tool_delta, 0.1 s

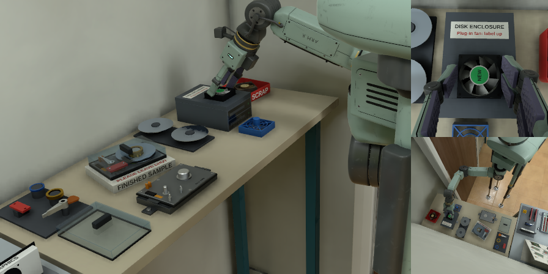R 0 458 1308, -46 82 34, 59 0 81, 59. Base. Camera 557, -4 42 91, 100 9 0

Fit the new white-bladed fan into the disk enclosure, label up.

R498500501500500500491 B500500500
